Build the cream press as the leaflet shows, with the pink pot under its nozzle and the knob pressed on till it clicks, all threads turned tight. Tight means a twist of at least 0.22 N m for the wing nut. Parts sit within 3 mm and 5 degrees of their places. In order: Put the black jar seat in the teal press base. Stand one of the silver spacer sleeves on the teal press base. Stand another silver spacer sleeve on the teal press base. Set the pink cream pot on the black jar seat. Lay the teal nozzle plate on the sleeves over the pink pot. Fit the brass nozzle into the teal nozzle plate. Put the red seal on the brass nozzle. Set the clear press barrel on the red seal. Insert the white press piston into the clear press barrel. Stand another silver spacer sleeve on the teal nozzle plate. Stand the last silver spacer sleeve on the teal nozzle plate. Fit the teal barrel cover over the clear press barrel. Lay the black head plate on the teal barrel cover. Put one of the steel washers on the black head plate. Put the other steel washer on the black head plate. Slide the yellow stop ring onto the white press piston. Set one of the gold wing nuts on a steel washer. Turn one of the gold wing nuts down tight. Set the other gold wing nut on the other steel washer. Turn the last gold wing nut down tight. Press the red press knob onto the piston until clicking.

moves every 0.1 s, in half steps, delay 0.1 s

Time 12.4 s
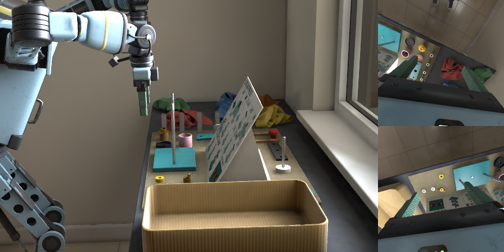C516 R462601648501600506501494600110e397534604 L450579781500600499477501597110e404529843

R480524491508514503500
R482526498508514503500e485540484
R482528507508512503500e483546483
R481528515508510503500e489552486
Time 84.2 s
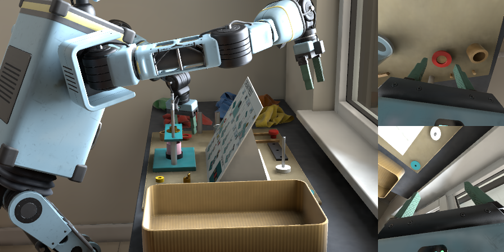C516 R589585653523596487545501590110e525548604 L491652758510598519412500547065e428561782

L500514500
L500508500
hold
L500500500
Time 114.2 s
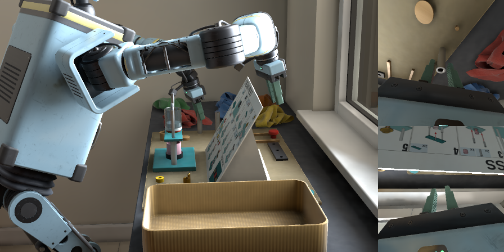C516 R561598652525597507470501595021e517544576 L506642777525596508471500596019e422562786

hold
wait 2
L500488500
L499474499
L497454494
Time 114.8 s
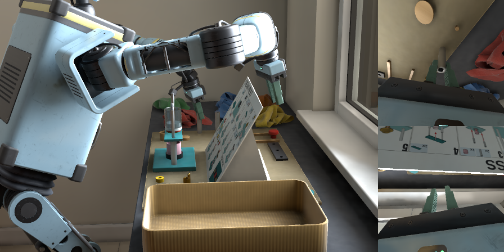C516 R561598652525597507470501595021e517544576 L506641777525596508471500596018e421561787

L495440486
L489428469500504500500
L481426452500508500500
L475428437500510500500
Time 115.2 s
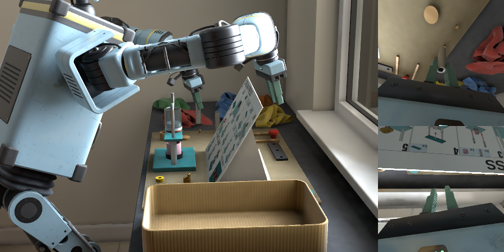C516 R561598652525597507470501595021e517544576 L504627772526596508473500596018e418553788

L475430429500510500500e494454497
L474430428499508501500e499452493
L473430426499508501500
L473430426500510500500
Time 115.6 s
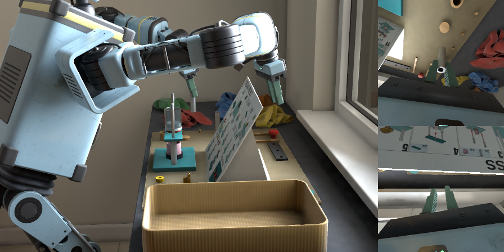C516 R561598652525597507470501595021e517544576 L499612757526596506479500598018e417544787

L474430425500510500500
L474432425499508501500
L476430426500508500500
L473432426500510500500e510456476
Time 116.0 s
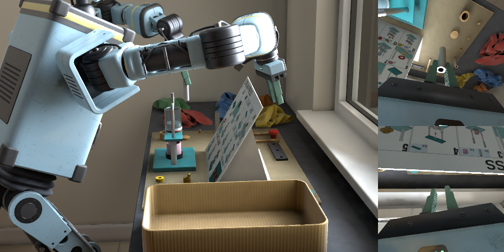C516 R561598652525597507470501595021e517544576 L494597741527596504486500599018e418535784

L471436425500510500500e510454473
L470446420500510500500e512456472
L470460418499510501500
L473482423499508501500
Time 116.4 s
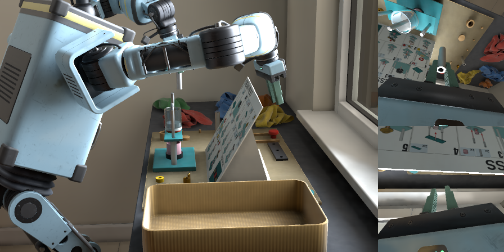C516 R561598652525597507470501595021e517544576 L488584724528596502494500600018e421526778

L477500436500506500500
L484510460
L492510480
L497508494
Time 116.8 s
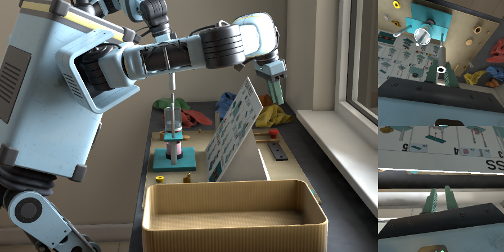C516 R561598652525597507470501595021e517544576 L484583712528596501497500600018e425525774

hold
hold
hold
L503502500500500503500
L503506500
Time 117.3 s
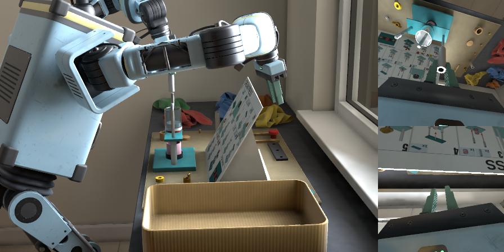C516 R561598652525597507470501595021e517544576 L484584712527596501497500600018e425525774

L501510499
L501512499
L500510500500502500500
L500506500
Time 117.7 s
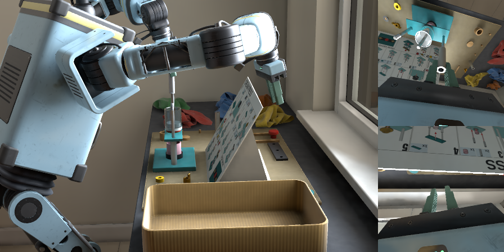C516 R561598652525597507470501595021e517544576 L484586711526596501497500600018e426526774

hold
L500502500
hold
hold
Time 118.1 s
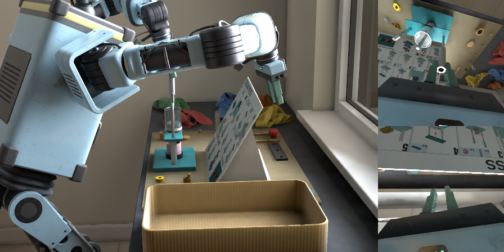C516 R561598652525597507470501595021e517544576 L484587711526596500498500600018e426526774

L500516500
L500534500
L500554500e510518502
L500568500
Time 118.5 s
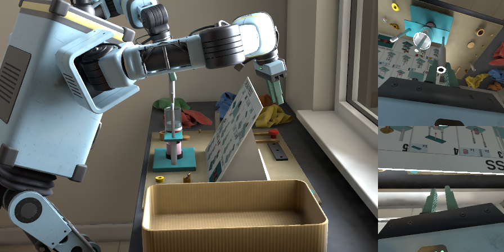C516 R561598652525597507470501595021e517544576 L484592711526596500498500600018e427529774

L500576500
L499576501
L499566501
L499554499
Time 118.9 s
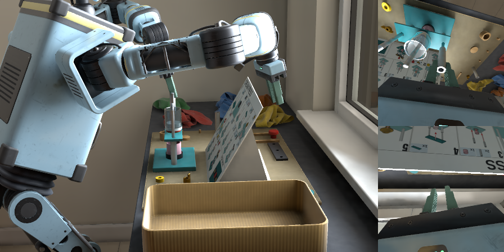C516 R561598652525597507470501595021e517544576 L484608712526596500498500600018e431537775

L499534499
L500516500
L500506500
hold
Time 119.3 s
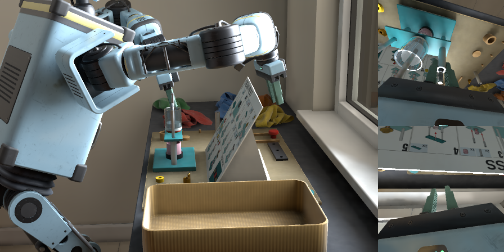C516 R561598652525597507470501595021e517544576 L484615711527596501498500600018e432540775

hold
L500502500500500500513
Le501496496
hold
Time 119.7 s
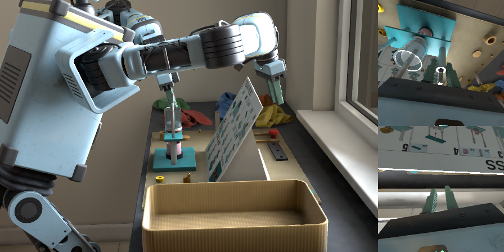C516 R561598652525597507470501595021e517544576 L484615711527596501498500600031e432540775

hold
L500492500
L501480501
L513468502
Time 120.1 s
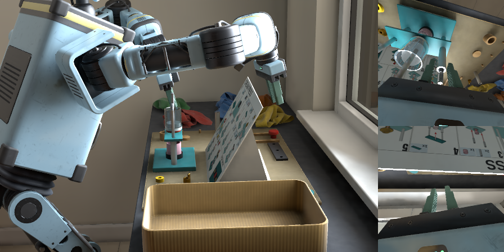C516 R561598652525597507470501595021e517544576 L484613711527596501498500600031e432539775

L530458502500498500500
L551466509500496500500
L572482522500492500500
L576504543500490500500e514510489
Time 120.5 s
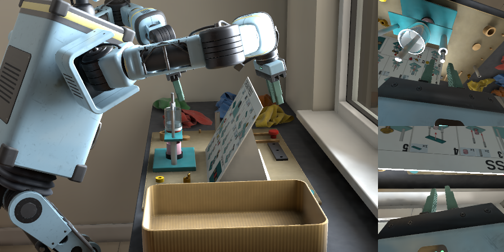C516 R561598652525597507470501595021e517544576 L494606714526596501495500600031e433537772

Re500494503 L567520569500490500500
L554528587500488500500
R500496503500500500500 L545532598500488500500
L540538601500490500503
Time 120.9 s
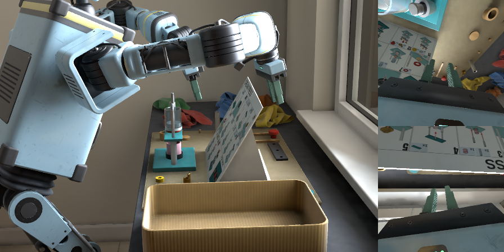C516 R561598652525597507470501595021e517543577 L506612732525597503486500599031e433542775

L541534600501490499500
L541534600501490499500
L540534601501490499500
L540534601500490500500
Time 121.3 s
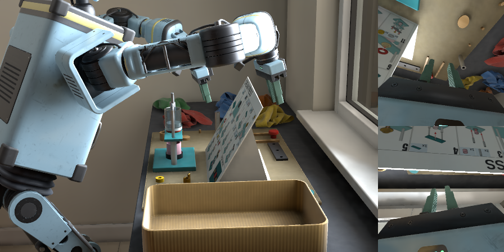C516 R561598652525597507470501595021e517543577 L515620754525597506479499598034e431550778

L541534600500490500500
L538536591501492499500
L532536575501492499500
L523532553
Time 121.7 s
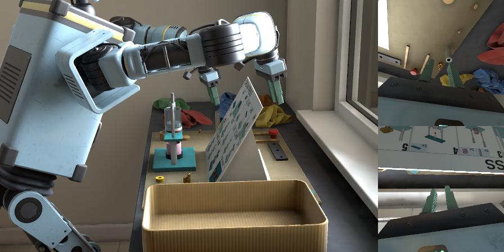C516 R561598652525597507470501595021e517543577 L522628774524597507473500596034e434558777

L515526527500498497500
L507516510
L501506504
hold
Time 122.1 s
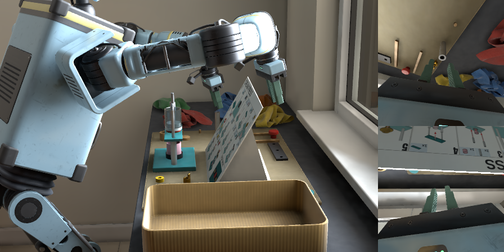C516 R561598652525597507470501595021e517543577 L523632777525597507472500596034e435561776

L500500500
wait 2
L500506500
L500514500
L499524499501498501500
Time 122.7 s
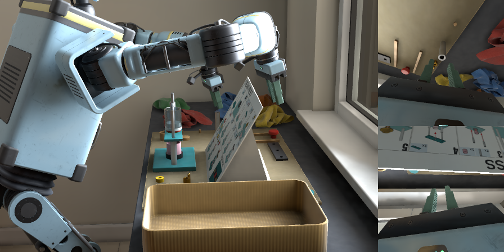C516 R561598652525597507470501595021e517543577 L523633778525597508472500596034e435562775

L499532499
L500536500
L500534500
L500526500
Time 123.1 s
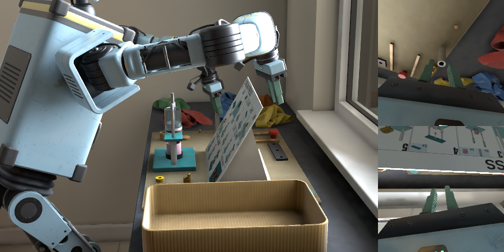C516 R561598652525597507470501595021e517543577 L523639777524597508471499596034e436566774

L500518500
hold
hold
L500500500500500500477
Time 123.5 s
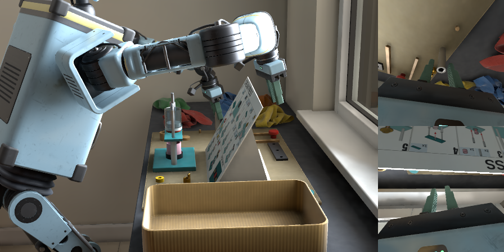C516 R561598652525597507470501595021e517543577 L523643777524597508471499596034e436567774

hold
hold
hold
hold
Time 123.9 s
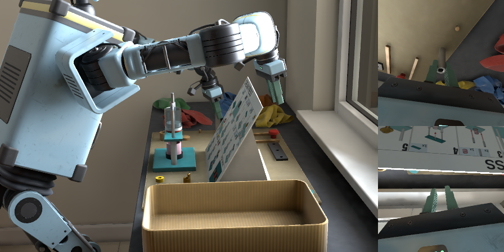C516 R561598652525597507470501595021e517543577 L523642777524597508471499596018e436567774

hold
L500488500500500500490
L499472499e499476504
L497450494
R499500499 L492436486500502500500
L485430464499510501500
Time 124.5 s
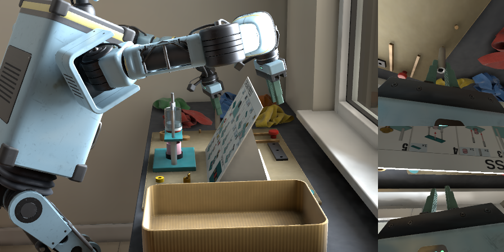C516 R561598652525597507470501595021e517543577 L523635776524597508471499596018e435560776

L477432442499520501500
L468438422500526500500
L463444410500528500500
L462446406499530501500
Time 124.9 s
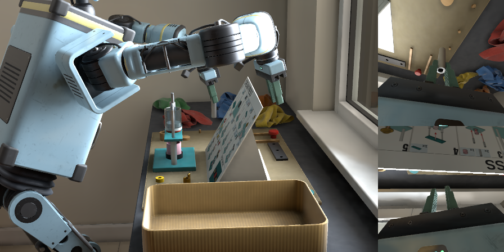C516 R561598652525597507470501595021e517543577 L518621763526597505486499599018e430551779

L462444406499530501500
L463444405499530501500e496462496
L462444403499528501500e497458491
L462446403499528501500
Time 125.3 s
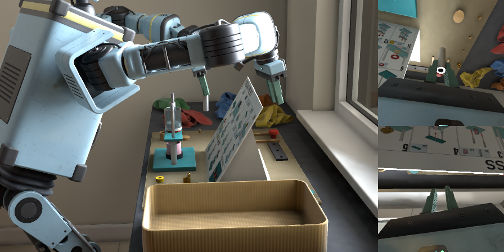C516 R561598652525597507470501595021e517543577 L510609742526597499508499600018e429543779

L463442405500530500500
R500504500 L462448406500530500500
L464444406499530499500
L462446406499528501500e512462472
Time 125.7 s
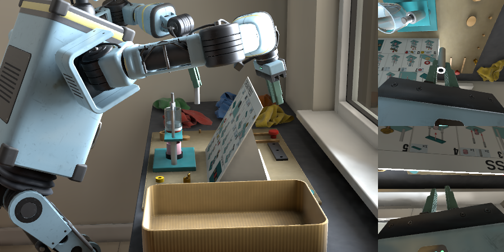C516 R561598652525597507470501595021e517543577 L502596722525596493529499596018e431536775

L462446403499530501500
L462450403500532500500
L462456403500532500500
L459468400500530500500
